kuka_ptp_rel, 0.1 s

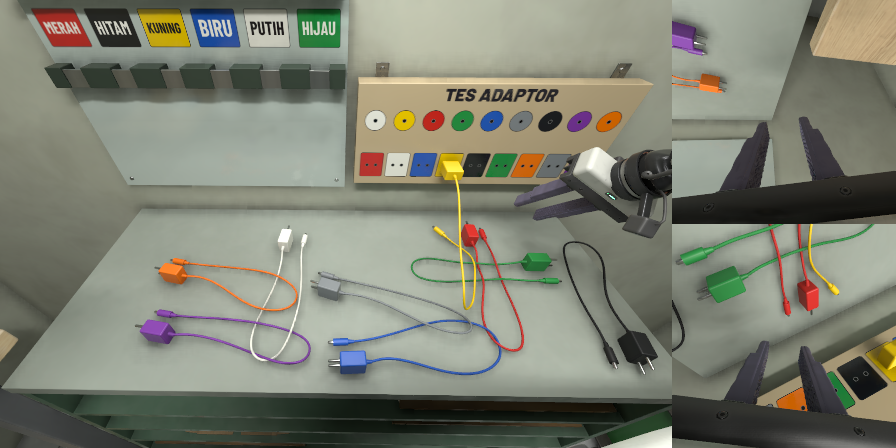R joints -26 71 36 104 -104 65 -133, 478 -535 120, 61 4 -79, 55 70 46, 40. L joints 84 90 -73 132 -115 67 -130, 484 370 214, 70 2 -71, -4 100 0, 40. Torso joints 376. Base. Head -16 43. Camera 149 -23 500, 70 -20 -68, -28 -96 0

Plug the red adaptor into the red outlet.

R: PTP_REL {A1 -0.19, A2 5.57, A3 -4.00, A4 2.60, A5 -4.04, A6 -1.17, A7 4.45}
